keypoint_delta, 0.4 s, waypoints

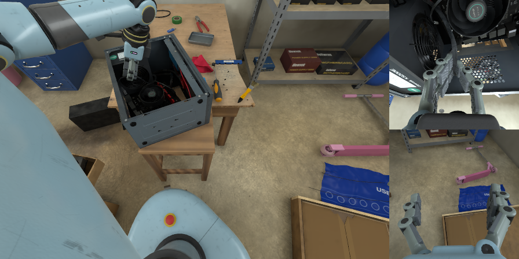R 505 365 63, 43 52 74, 90 -21 -38, 104. L -229 402 453, -40 91 -7, 18 0 -98, 0. Camera 979, 0 86 51, 100 0 0

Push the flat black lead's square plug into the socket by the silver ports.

R500500500 L512494516507494466492494470
